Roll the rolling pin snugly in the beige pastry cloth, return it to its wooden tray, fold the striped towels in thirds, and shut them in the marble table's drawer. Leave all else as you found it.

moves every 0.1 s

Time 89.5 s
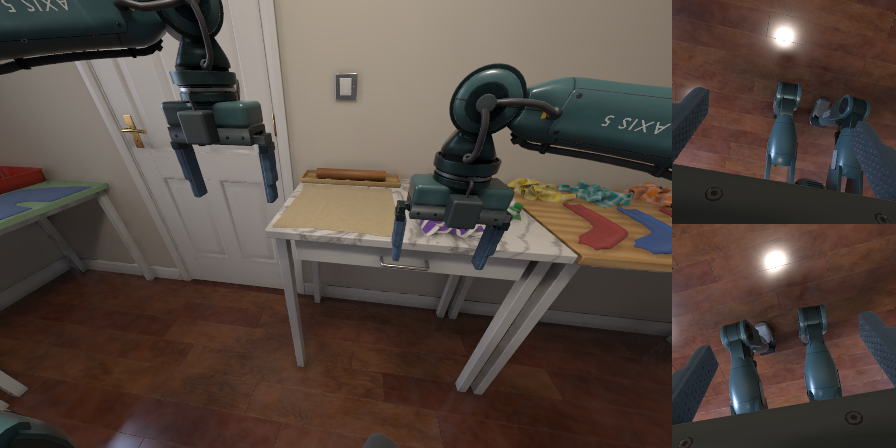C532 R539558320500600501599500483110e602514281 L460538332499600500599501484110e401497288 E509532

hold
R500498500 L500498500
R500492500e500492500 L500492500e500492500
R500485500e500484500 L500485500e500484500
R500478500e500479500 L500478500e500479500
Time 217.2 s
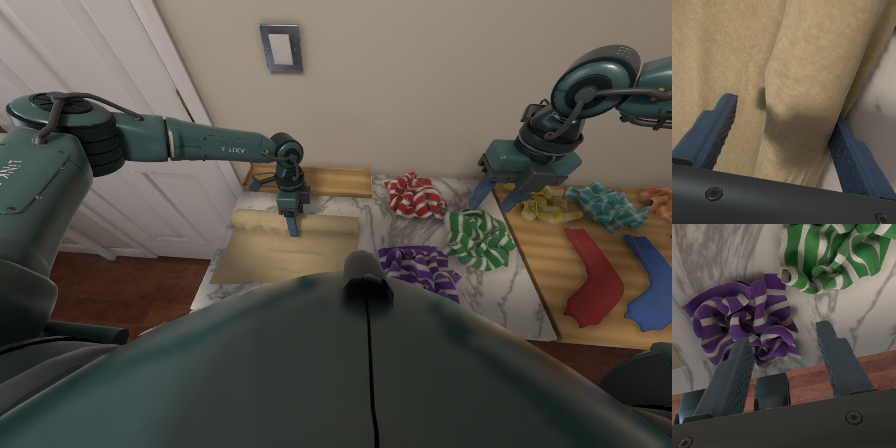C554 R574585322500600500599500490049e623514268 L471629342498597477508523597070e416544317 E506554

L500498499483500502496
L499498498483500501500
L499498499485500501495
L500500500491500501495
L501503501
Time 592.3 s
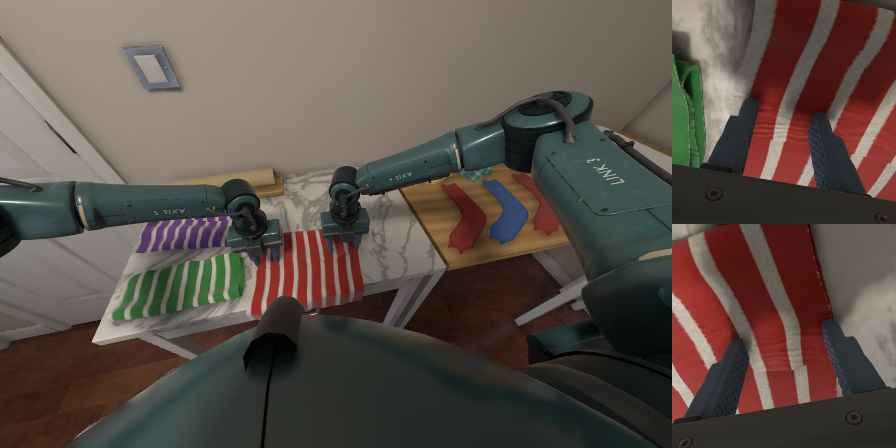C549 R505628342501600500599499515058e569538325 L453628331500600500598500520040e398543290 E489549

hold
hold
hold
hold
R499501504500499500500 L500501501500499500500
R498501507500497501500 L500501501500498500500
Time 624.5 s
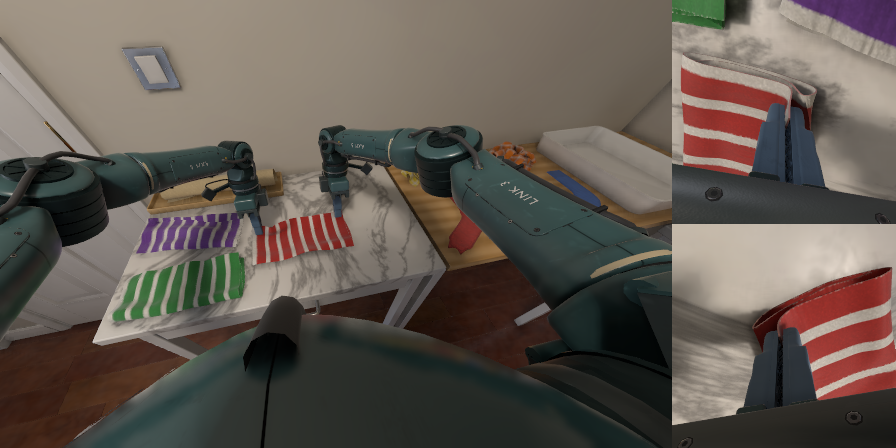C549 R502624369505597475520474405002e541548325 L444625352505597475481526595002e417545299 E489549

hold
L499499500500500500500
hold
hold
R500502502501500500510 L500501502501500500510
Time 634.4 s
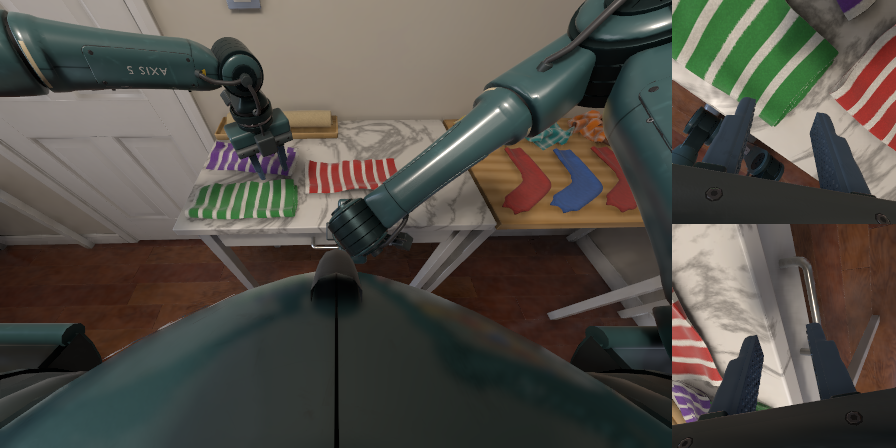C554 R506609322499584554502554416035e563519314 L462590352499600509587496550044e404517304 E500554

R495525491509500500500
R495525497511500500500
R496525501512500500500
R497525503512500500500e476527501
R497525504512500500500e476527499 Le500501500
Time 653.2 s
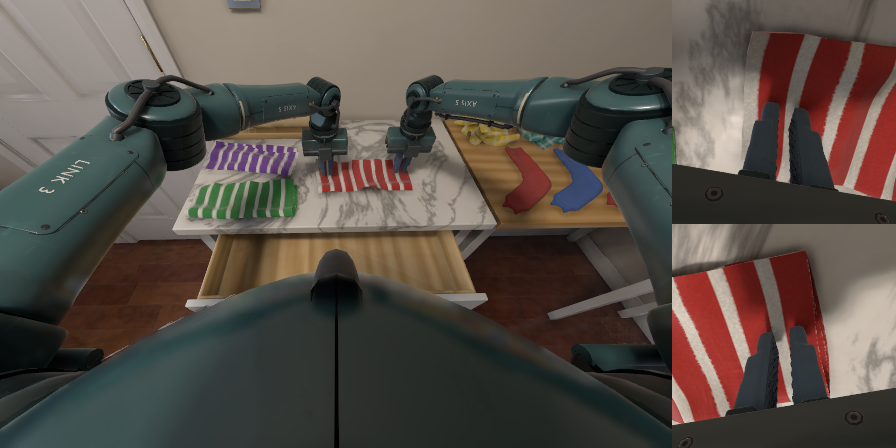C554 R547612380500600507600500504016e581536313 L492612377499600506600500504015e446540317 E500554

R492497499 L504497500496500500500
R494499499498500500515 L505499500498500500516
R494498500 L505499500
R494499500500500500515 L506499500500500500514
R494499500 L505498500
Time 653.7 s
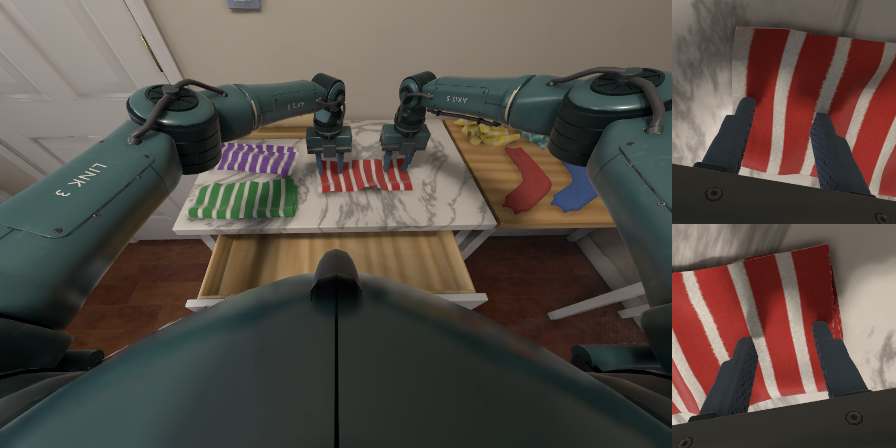C554 R544611380500600504600500504044e577536314 L494611377499600503600500505044e451541316 E500554

R495498500500500500514 L505498500500500500514
R495498500 L505498500
R495499499 L505500500
R496503499 L503503500
R498506500 L501506500
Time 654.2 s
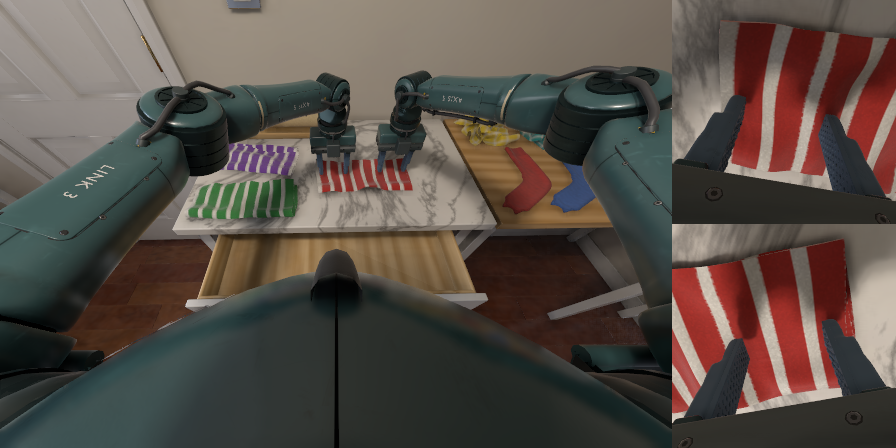C554 R541611379500600504600500504058e576536314 L497611377499600503600500505058e454541316 E500554

R500509500 L500508501
R500509500 L500509501
R500507500 L500507500
R500505501 L500506500
R500505500 L500505500
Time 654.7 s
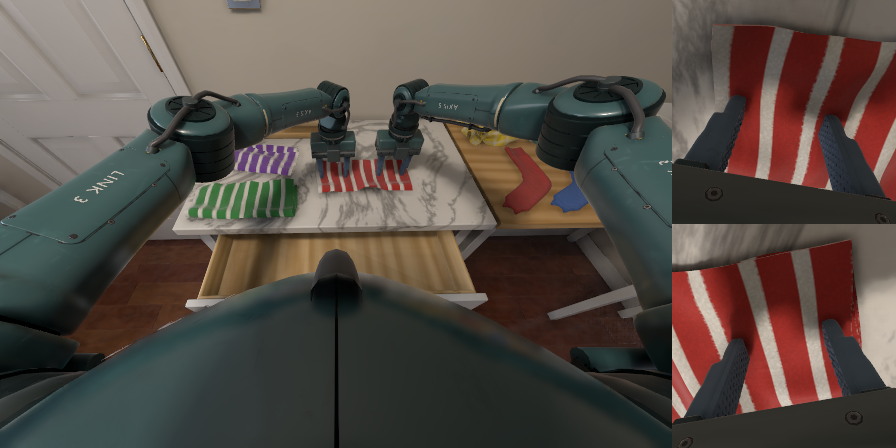C554 R541615380500600504600500504058e575538314 L497615377499600503600500505058e455544315 E500554

R500505500 L500505500
hold
hold
hold
R500503500500500501496 L500504500500500499496
R499503500 L501504500
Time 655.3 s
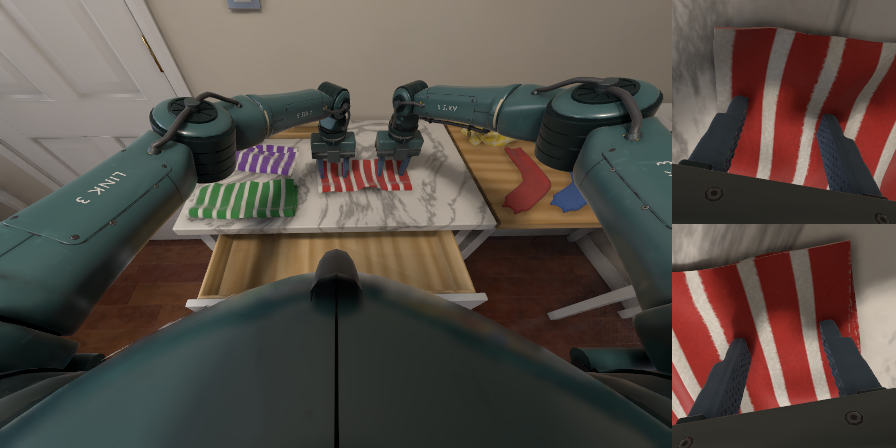C554 R541615380500600504600500504054e575539315 L496615378499600504600501505054e456544316 E500554

R498503500500500501497 L502504500500500499497
R498503500500500500494 L503504500500501499494
R498503500 L503504500
R497503499499500501497 L503504500500500499497
L503504500
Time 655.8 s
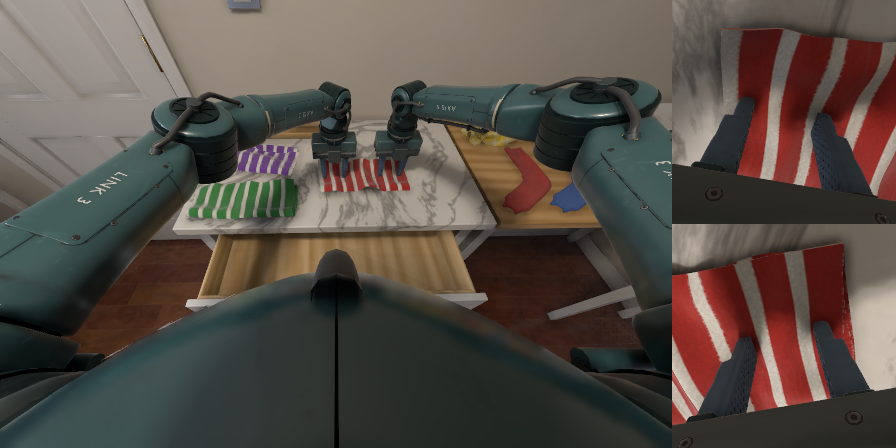C554 R540615380500600504600499504046e574539315 L497615378499600504600501504046e456544315 E500554

R498503500500500501497 L503504500499500499497
R498503500
R498503500500500500497 L503504499500500499497
R498503500 L503504499
R497503499499500501500 L503504500
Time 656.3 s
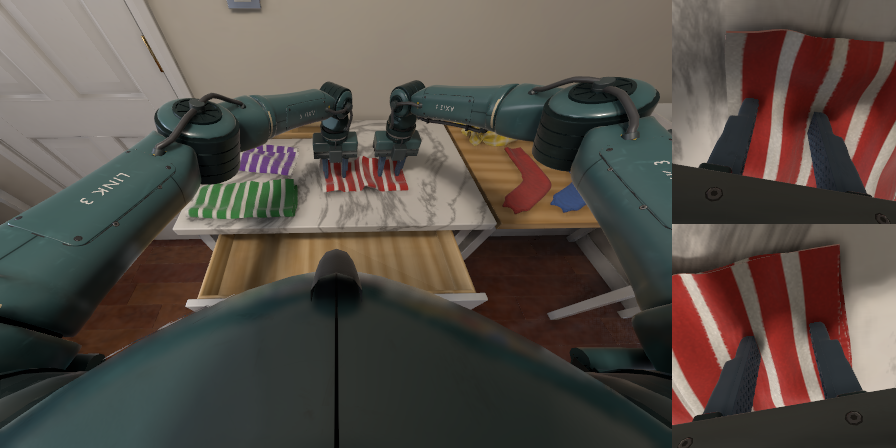C554 R540615380501600504600499504040e574538315 L498615378499600504600501504040e457544315 E500554

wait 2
R499503500
hold
R499503500500500500506 L501504499499500499506
R500503500 L500504499
R501503500500500501512 L499504499500500499512
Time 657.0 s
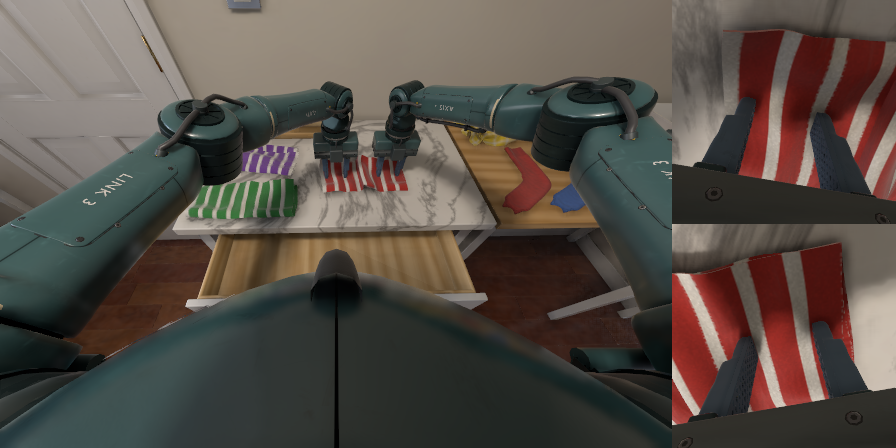C554 R539615380501600504600499504046e574539315 L498615378499600504600500504046e458544315 E500554

R504503500 L497504500
R504503500499500500506 L496504500500500500506
R503503500 L497504500
R503503500 L497504500
R503503500500500501500
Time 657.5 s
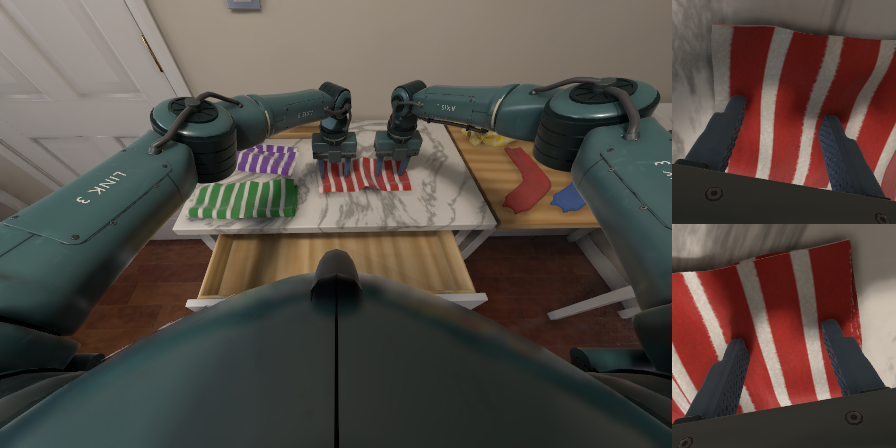C554 R541615380501600504600499504058e574539315 L497615378499600504600501504058e456544315 E500554

hold
hold
hold
hold
R501504500500500499500 L499504501499500500500
L499505501499500501500
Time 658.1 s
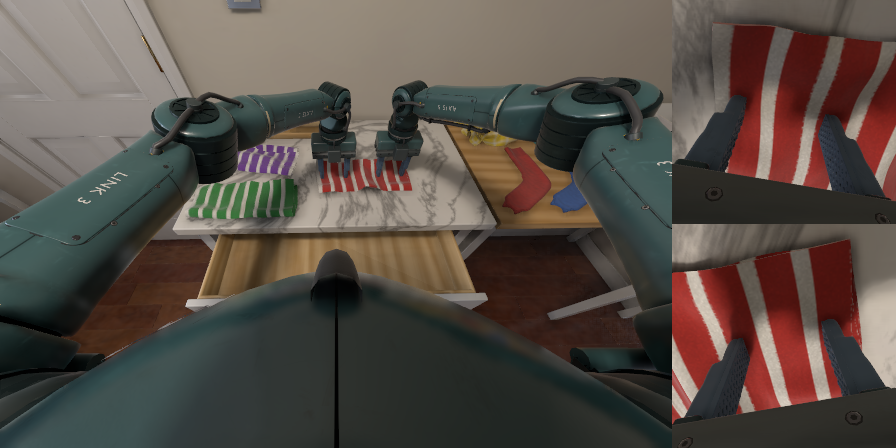C554 R541615380501600504600499504058e575539315 L497615378499600503600501504058e456544315 E500554

R501504500500500499500
R501504500500500499500 L499505500500500501500
R500504500
hold
hold
R500504500499500500497 L500505500500500500497
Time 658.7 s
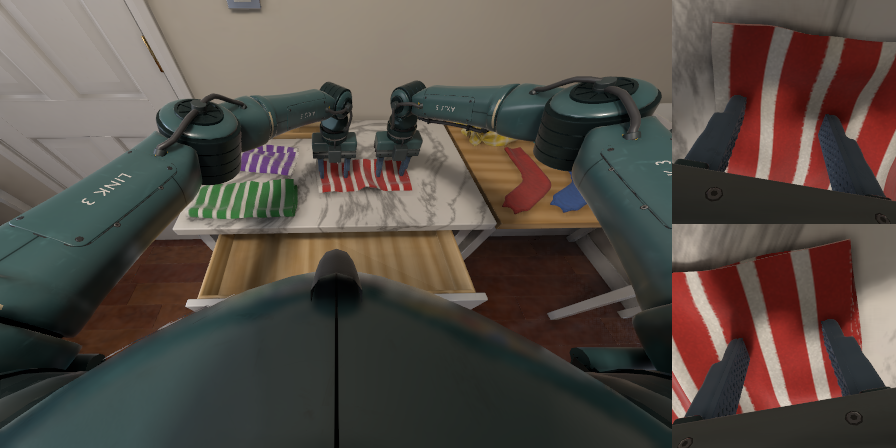C554 R541615380502600505600498504058e574538315 L497615378497600504600503504057e457544315 E500554

R499504500499500499494 L501505500500500500494
hold
R499504500500500500497 L502505500499500500496
R498504500
R499504500500500500497 L502505500500500500497
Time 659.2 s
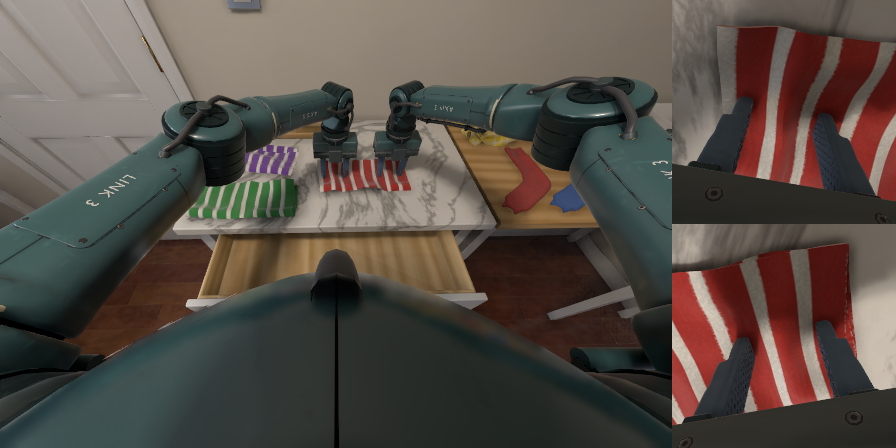C554 R540615380503600504600497504046e574538315 L497615378497600503600503504046e459545315 E500554

R498504500
R498504500500500500496 L502505500500500500497
L503505500
R499504500499500500497 L503505500499500500497
R498504500
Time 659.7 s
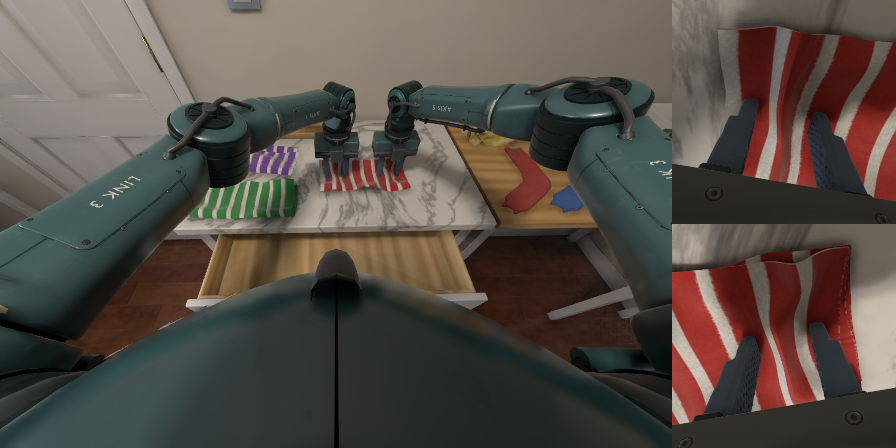C554 R540615380503600504600497504040e573539315 L498615378496600503600503504040e460545314 E500554

L502505499
hold
hold
hold
R498504500500500500496 L502505500500500499495
hold
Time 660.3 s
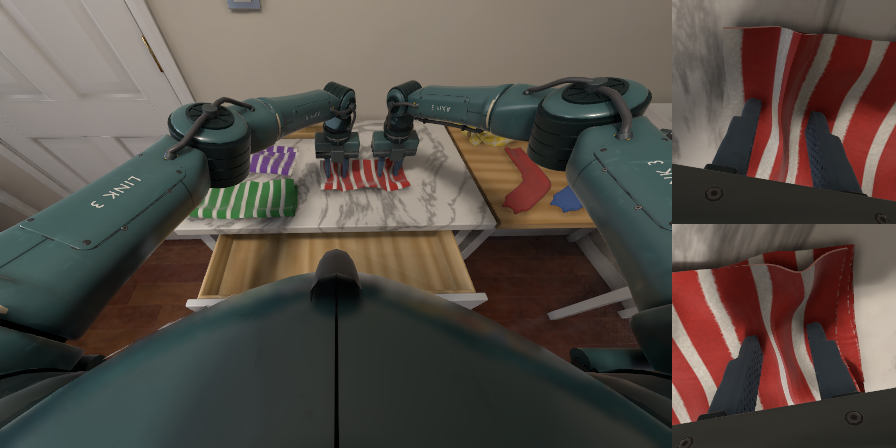C554 R539615380503600504600497504036e573539315 L499615378497600504600503504035e460545314 E500554

R498504500500500500496 L502505500500500500495
L502504500
R499503499500500500495 L502504500499500500496
R498503499 L503504500
R499503500500500500496 L502504500500500500495
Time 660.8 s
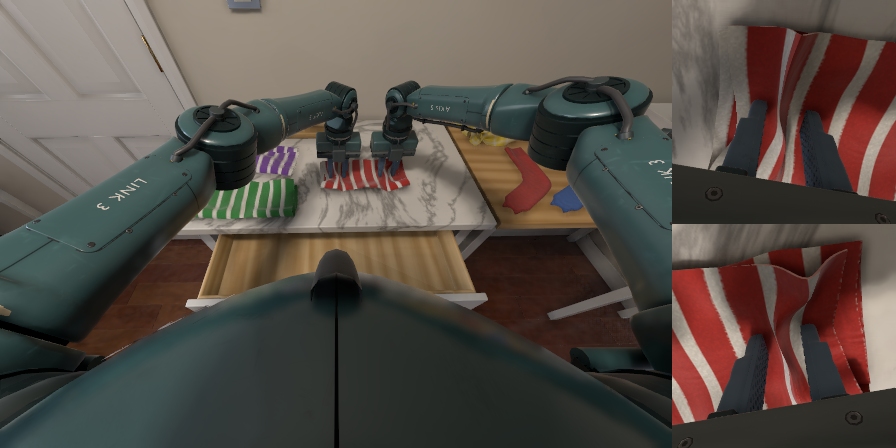C554 R538615380502600505600497504024e573538315 L500615378497600503600503504024e462546314 E500554

R498503500 L502504499
R499503500499500500496 L501504500500500500496
R498503500 L502504500
R499503500500500501496 L502504500500500499496
R498503500500500502500 L502504500500500498500
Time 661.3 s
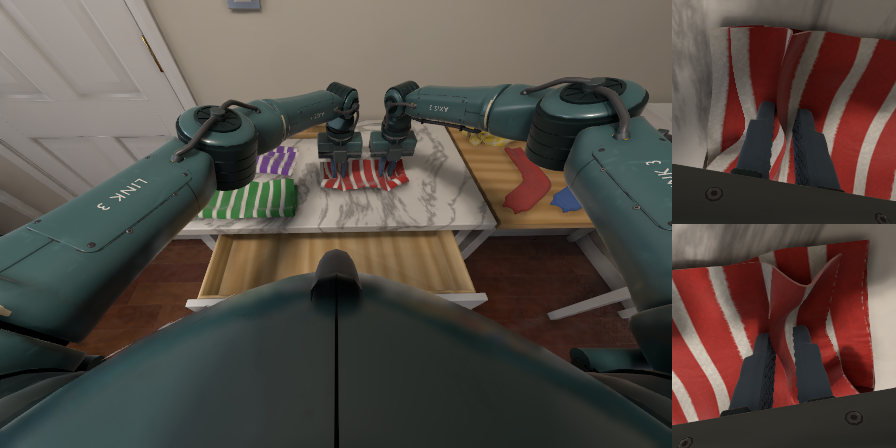C554 R537615380502600504600498504016e572539315 L500615378497600504600502504016e463546314 E500554

R499503500500500502495 L502504500500500498495
R499503500499500502500 L502503500500500498500
R498503500499500502497 L503503499499500497497
R498502500500500502500 L502503500499500497500
R498502500500500502497 L502503500500500498497
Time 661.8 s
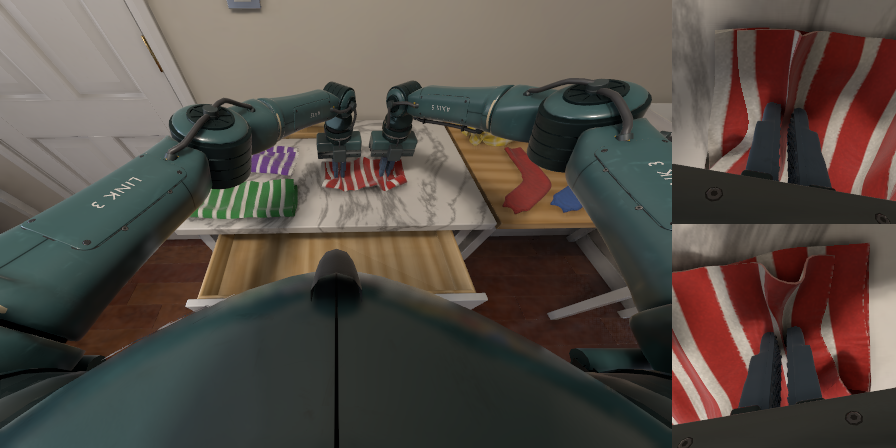C554 R537615379498600504600502504003e573539315 L501615378501600503600498504004e461545314 E500554

R499502500500500502500 L502503500500500498500
R499502500500500502505 L501503500500500498505
hold
hold
R500503500499500500497 L500503500500500500497
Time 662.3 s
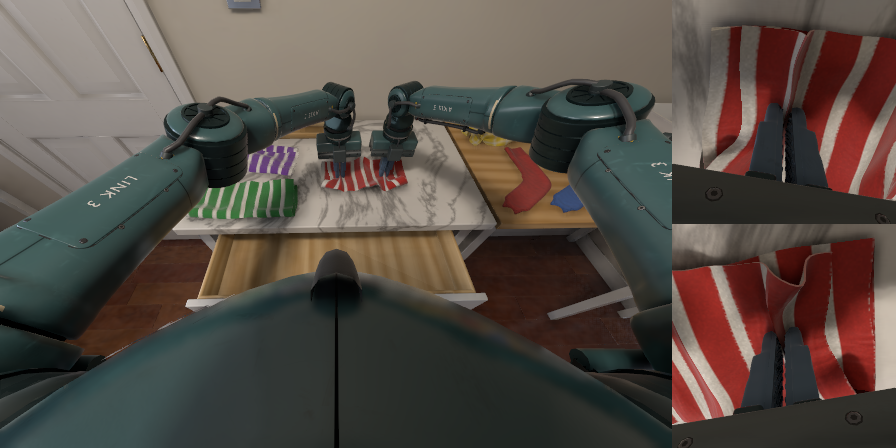C554 R536615379496600504600504504005e574539315 L501615378503600504600497504004e459545315 E500554

hold
R500502500500500500500
hold
hold
R500502500500500500504 L500503500500500500504
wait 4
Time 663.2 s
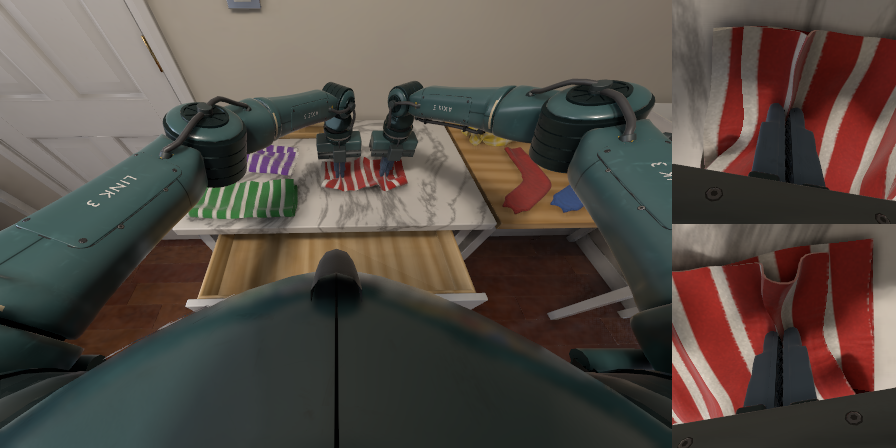C554 R536615379497600504600503504002e574539315 L501615378503600504600497504002e459545315 E500554

R500503500500500499510 L500503500499500500510
R501503500500500499508 L499503500499500501508
R502503500499500498500 L499504500500500502500
R503503500499500498505 L498504500500500502503
R502503500500500498500 L498504500500500502500
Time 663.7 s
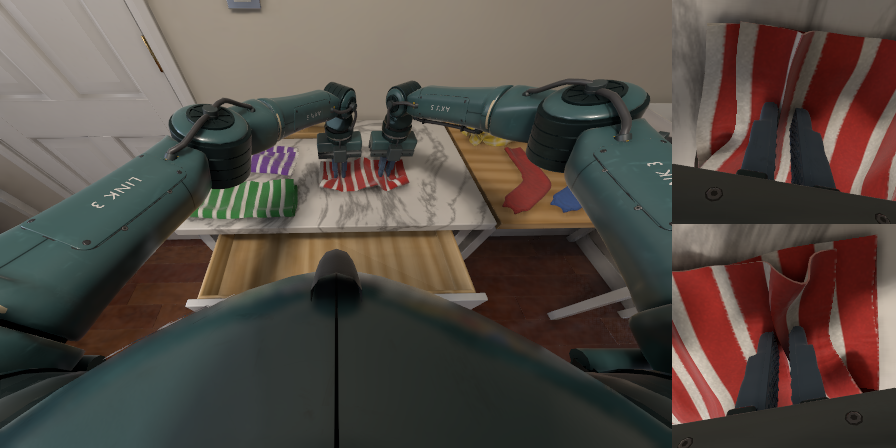C554 R537615379498600504600501504010e573539315 L501615378501600504600499504012e461545314 E500554

R503503500500500498507 L497504500500500502505
R503503500500500497500 L498504500500500503500
R503503501500500497505 L497504500499500502505
R503503501
R503503500500500500505 L498504500500500501506
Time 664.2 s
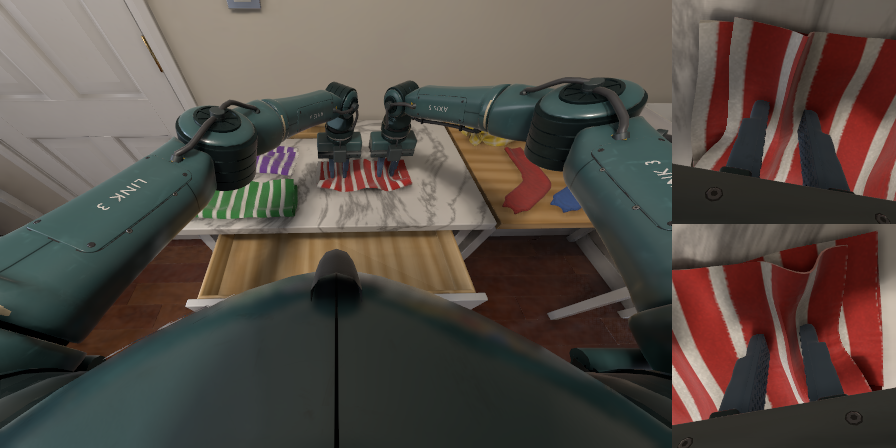C554 R538615380502600504600497504025e572539315 L500615378498600503600502504024e463546314 E500554

R503503500 L497504500500500501500
R502503500500500500505e499496501 L497504500500500500505
R503503500e499497501 L497504500
R502504500500500500505 L498504500500500500505
R503504500 L497504500
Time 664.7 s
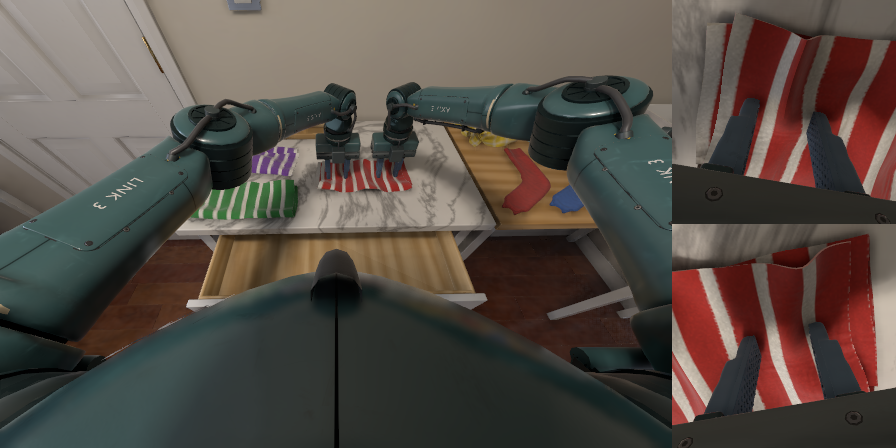C554 R539616380502600504600498504040e573538315 L499616378498600504600502504039e461546314 E500554

R502503500499500499505 L498504499499500500506
R503503500 L497504500
R502504500500500500506 L497504500500500500505
R503504500
R502504500500500500505 L497504500500500500506
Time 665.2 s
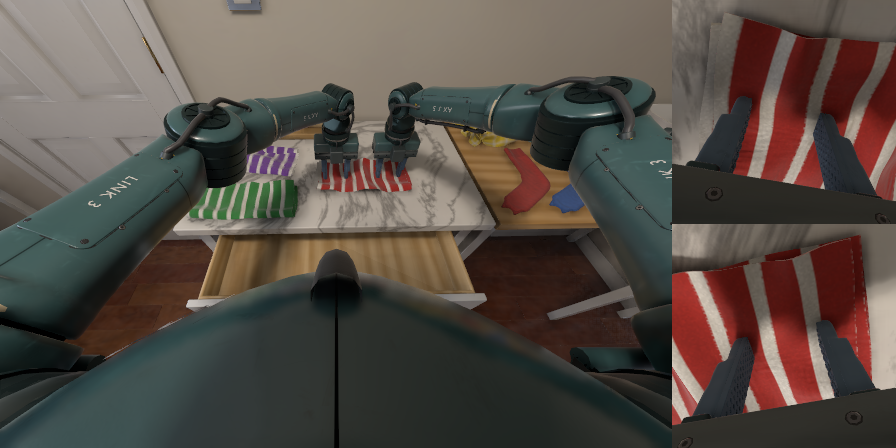C554 R540616380502600504600498505050e573538315 L498616378498600504600502504049e459545315 E500554

R503504500 L497504500
R503504500500500500506 L497504500499500500505
R504504501 L497504500
L497504499
R503504500
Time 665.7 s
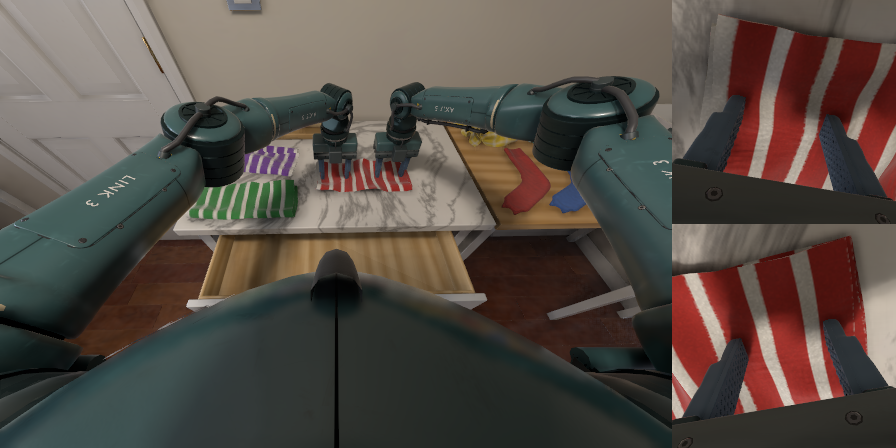C554 R541616380502600505600498505060e574538315 L497616378498600503600502504059e458545315 E500554

L497504500
hold
hold
R502500500499500499497 L498501500
R502496500 L498497500500500501497
